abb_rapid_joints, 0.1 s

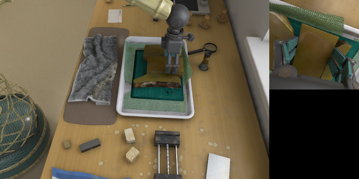R joints 112 -10 -48 65 50 -67 -13, 928 -437 57, 0 -3 -100, -45 -89 3, 92. Torso joints 479. Camera 483 -1052 799, 26 57 -78, 91 -40 0
MoveAbsJ [111.8,-9.7,-48.0,65.2,50.4,-67.4,-12.6], vmax, fine, tool0;
g_MoveTo 91.8;
Set_torso [479.3];

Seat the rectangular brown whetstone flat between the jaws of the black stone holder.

MoveAbsJ [112.1,-9.9,-48.7,65.0,50.5,-68.8,-12.6], vmax, fine, tool0;
g_MoveTo 75.9;
